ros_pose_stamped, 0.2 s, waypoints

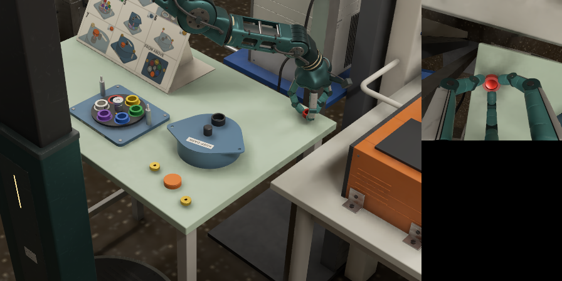R 523 -329 901, 0 0 -100, -94 33 0, 28, tips 0 -23 151, 19 11 150, -19 11 150. Base. Camera -804 -1128 1979, 60 52 -61, 66 -75 1
pose: {position: {x: 0.5234, y: -0.3295, z: 0.9010}, orientation: {x: 0.577, y: -0.817, z: -0.001, w: 0.001}}
gripper: {position: 0.0280}
thumb: {thumb_x: 0.0000, thumb_y: -0.0231, thumb_z: 0.1507}
index: {index_x: 0.0191, index_y: 0.0110, index_z: 0.1501}
middle: {middle_x: -0.0189, middle_y: 0.0109, middle_z: 0.1499}
base: {forward: 0.0000, left: 0.0000, turn_left: 0.000}

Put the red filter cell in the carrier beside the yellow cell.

pose: {position: {x: 0.5231, y: -0.3286, z: 0.9179}, orientation: {x: 0.581, y: -0.814, z: 0.001, w: 0.000}}
gripper: {position: 0.0135}
thumb: {thumb_x: 0.0000, thumb_y: -0.0047, thumb_z: 0.1420}
index: {index_x: -0.0038, index_y: -0.0023, index_z: 0.1365}
middle: {middle_x: 0.0038, middle_y: -0.0023, middle_z: 0.1364}
base: {forward: 0.0001, left: 0.0000, turn_left: 0.000}
